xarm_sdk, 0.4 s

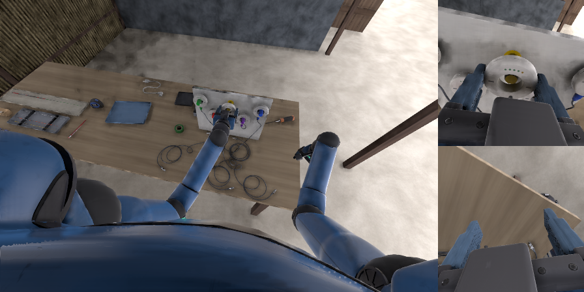R 538 -325 126, 0 0 -100, -77 -64 0, 94. L 665 98 290, 96 -1 -28, -1 -100 1, 73. Base. Camera 97 15 902, 50 11 -86, 22 -97 0
right.set_servo_cartesian([538.1, -325.5, 125.7, -179.9, -0.2, -50.3])
right.set_gripper_position(850)
left.set_servo_cartesian([664.6, 98.2, 290.1, 178.4, -74.0, 1.2])
left.set_gripper_position(660)
base.move(0.0, 0.0, 0.0)

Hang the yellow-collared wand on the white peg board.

right.set_servo_cartesian([537.9, -325.4, 125.9, -179.9, -0.2, -50.3])
left.set_servo_cartesian([696.3, 98.2, 282.6, 178.0, -73.6, 1.6])
left.set_gripper_position(572)
base.move(0.0, 0.1, 0.0)
